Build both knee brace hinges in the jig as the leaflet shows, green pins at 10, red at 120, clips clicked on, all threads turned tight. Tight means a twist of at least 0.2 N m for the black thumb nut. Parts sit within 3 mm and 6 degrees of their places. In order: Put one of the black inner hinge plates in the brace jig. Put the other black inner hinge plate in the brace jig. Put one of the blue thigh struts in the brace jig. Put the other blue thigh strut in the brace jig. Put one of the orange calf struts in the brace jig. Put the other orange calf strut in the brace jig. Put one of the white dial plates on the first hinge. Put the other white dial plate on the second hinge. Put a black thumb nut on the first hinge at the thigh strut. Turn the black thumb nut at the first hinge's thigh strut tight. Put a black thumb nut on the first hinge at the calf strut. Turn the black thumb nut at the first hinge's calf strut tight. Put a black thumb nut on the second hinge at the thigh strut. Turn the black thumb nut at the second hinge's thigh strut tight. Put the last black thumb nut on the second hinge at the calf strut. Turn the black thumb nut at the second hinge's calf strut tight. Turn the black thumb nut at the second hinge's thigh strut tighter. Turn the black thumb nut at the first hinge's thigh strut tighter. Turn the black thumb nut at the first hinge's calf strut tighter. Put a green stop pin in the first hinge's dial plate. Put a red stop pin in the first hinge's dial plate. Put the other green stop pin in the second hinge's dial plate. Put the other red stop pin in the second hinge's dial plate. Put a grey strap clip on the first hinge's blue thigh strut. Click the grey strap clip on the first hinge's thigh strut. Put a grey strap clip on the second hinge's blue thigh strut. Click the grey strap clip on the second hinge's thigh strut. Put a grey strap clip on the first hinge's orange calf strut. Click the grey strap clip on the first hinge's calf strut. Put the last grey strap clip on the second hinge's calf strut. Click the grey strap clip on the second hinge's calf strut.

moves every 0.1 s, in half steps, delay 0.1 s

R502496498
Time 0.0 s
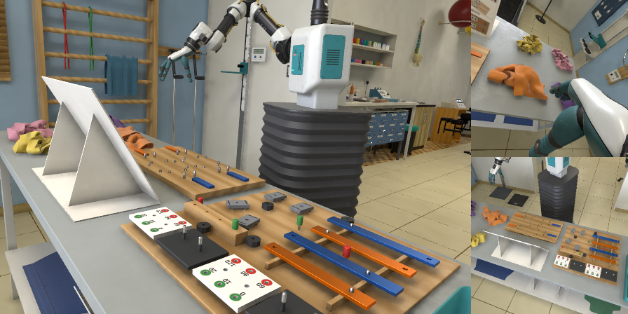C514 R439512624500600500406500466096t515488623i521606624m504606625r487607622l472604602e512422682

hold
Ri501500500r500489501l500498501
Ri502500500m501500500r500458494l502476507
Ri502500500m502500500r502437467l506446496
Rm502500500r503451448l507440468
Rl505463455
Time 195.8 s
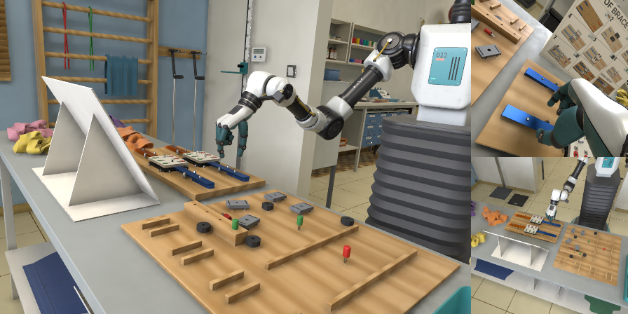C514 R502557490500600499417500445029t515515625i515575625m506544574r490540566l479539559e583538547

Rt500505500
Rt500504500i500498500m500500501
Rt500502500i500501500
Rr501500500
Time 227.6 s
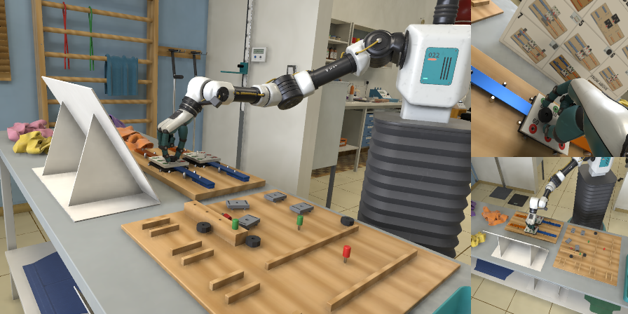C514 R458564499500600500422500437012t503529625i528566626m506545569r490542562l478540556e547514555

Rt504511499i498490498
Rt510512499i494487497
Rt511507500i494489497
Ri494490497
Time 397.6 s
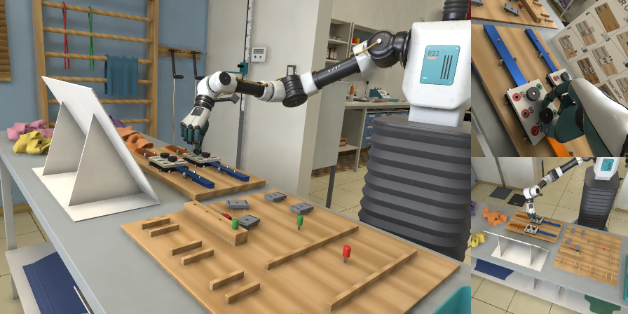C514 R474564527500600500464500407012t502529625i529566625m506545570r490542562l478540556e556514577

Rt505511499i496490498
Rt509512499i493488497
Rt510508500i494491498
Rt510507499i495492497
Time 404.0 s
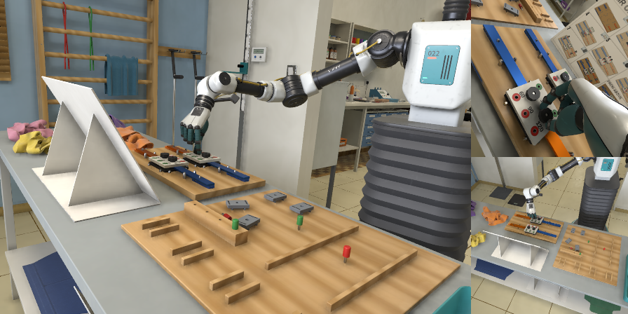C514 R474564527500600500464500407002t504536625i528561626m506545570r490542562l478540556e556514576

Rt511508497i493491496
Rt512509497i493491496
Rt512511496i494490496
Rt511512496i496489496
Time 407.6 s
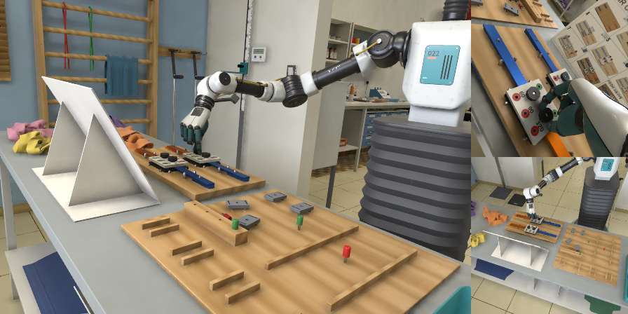C514 R474565527500600500464500407001t501536624i529560625m506545570r490542562l478540556e556514576

hold
Rt511507499i495491497
Rt511508498i494491497
Rt511509497i493491496
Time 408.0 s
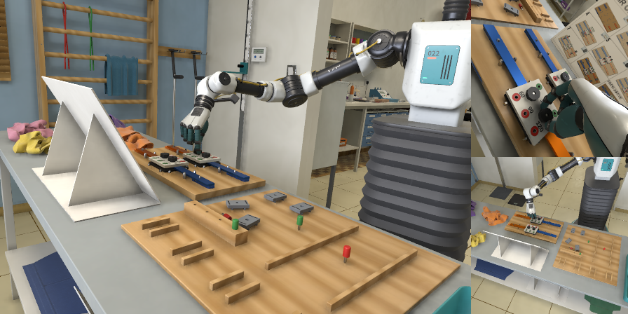C514 R474564527500600500464500407004t504534624i527562625m506545570r490542562l478540556e556514576

Rt512509496i493490496
Rt512511496i494489496
Rt512512496i495488496
hold
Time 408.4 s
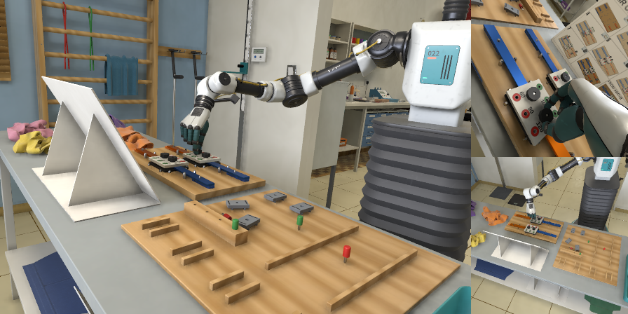C514 R474565527500600500464500407009t510531624i519565625m506545570r490542562l478540556e556514576

Rt506499500i497501500
Rt506497500i499504500
Rt505496500i499505500
Rt499497500i502503500
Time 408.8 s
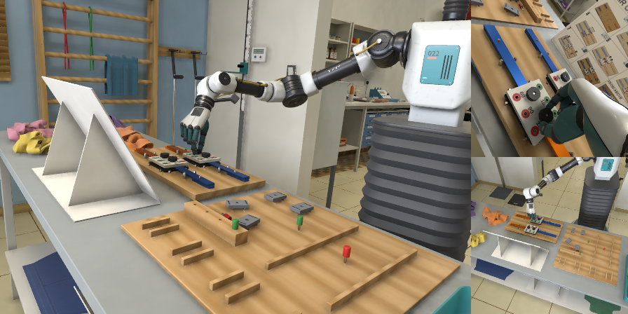C514 R474564527500600500464500407014t516528624i515568625m506545570r490542562l478540556e556514576

Rt490500500i509500500
Rt485504500i514496500
Rt485508500i514493500
Rt493509500i507492500
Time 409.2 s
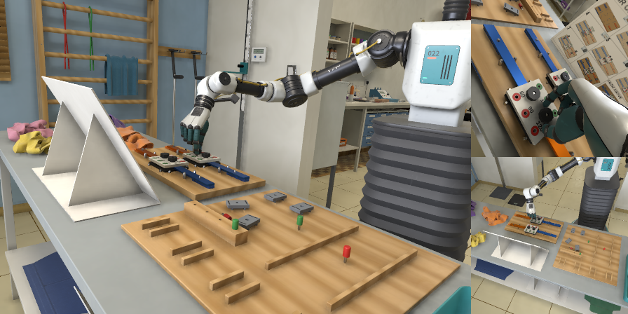C514 R474564527500600500464500407011t502529625i529566626m506545570r490542562l478540556e556514577

Rt502511499i499490498
Rt509512499i494488497
Rt509511498i493488496
R504496499t510507499i494491497
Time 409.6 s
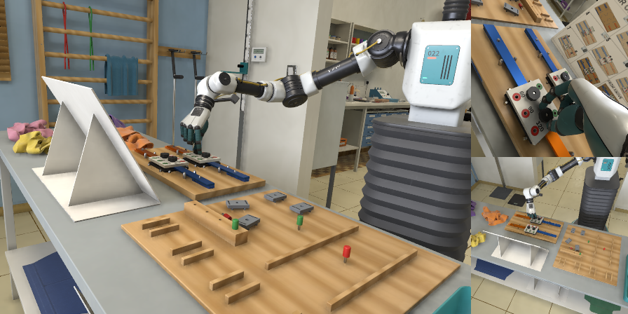C514 R474565527500600500464500407000t502537624i529560625m506545570r490542562l478540556e556514576

Rt511506499i494492497
Rt512507499i494492497
Rt514507498i494492497
Rt515508497i493492496
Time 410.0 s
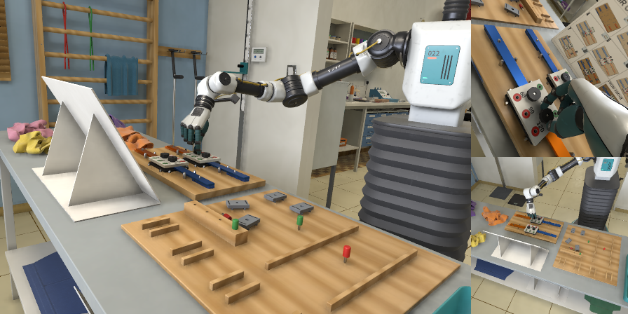C514 R474565527500600500464500407003t502535624i526561625m506545570r490542562l478540556e556514576

Rt515509497i493491496
Rt516510497i494491496
Rt516512497i496490497
hold
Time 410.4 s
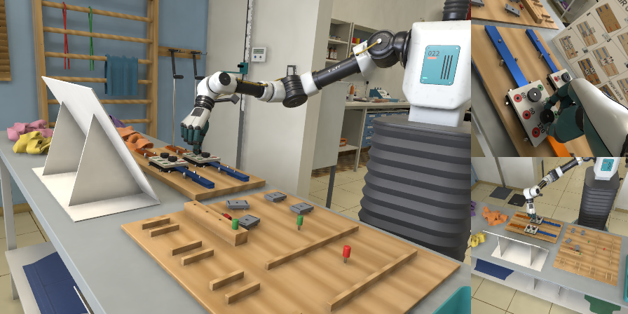C514 R474565527500600500465500406008t505531623i518564625m506545570r490542562l478540556e556514576

Rt509507498i499493498
Rt508498500i498501500
Rt508493500i498506500
hold
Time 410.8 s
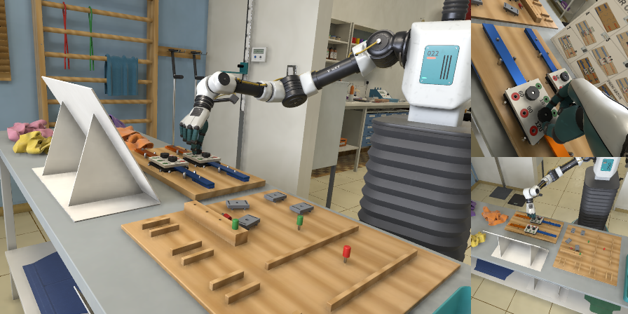C514 R473565527500600500464500407011t511529624i515566625m506545570r490542562l478540556e556514576

Rt503497500
Rt500499500i501501500
hold
Ri499500500
Rt499499500i499499500m500500502r500499501l500500501
Ri500499500r500498504l500500502
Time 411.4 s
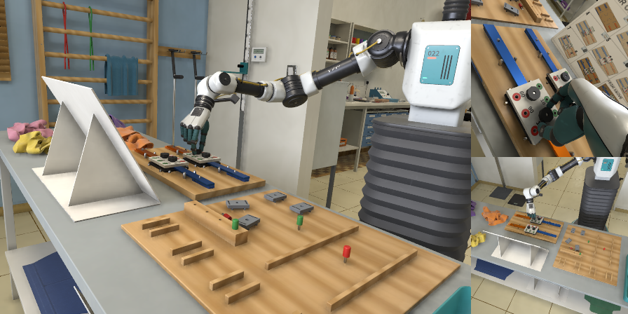C514 R474565527500600500464500407018t517525624i515570625m506545570r490542562l478540556e556514576

Rt499499501
R504494501t499497501i500502500m500500501r500499503l500500502
R504488501i500502500m500499501
R502474500l500499501
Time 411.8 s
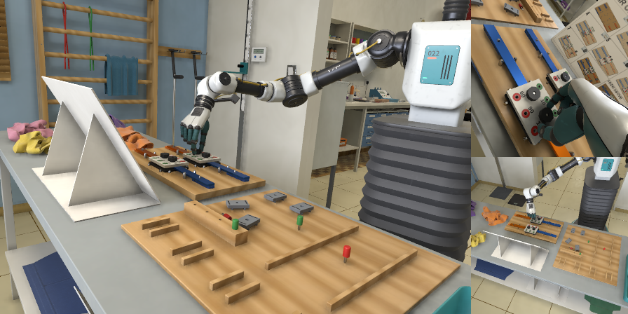C514 R474564527500600500464500407020t515523625i515571625m506545572r490540566l478540558e556514577

R502458500m500499501l501499501
R504458499m500499501
R504474501
hold
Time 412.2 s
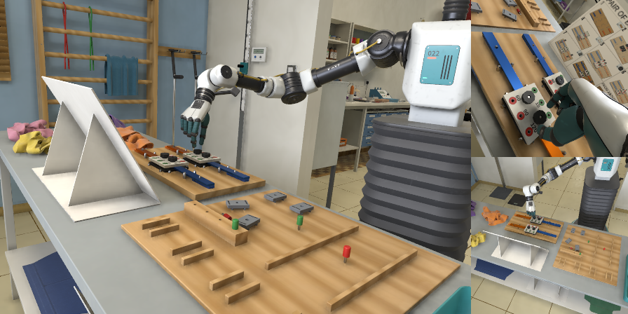C514 R474558527500600500464500407021t515522625i515572625m506543574r490540566l479539559e555511579

hold
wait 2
Rt500497500i500505501m500500504
Rt499486502i501516502m499504521
Rt500475500i504523501m498525542
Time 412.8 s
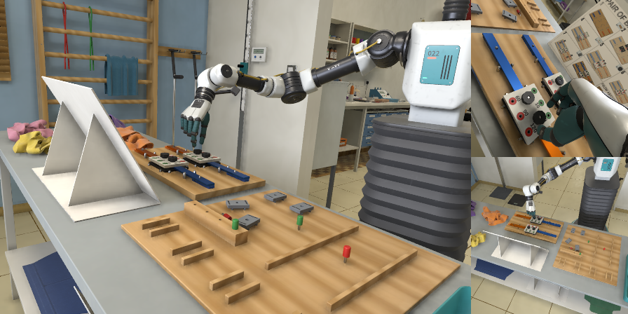C514 R474558527500600500464500407024t515520625i515575626m506543577r490540566l479539559e555511579

Rt500472498i508526498m499555544
Rt500480497m500552527
Rt500489498i504509498m502537507
Rm502516500
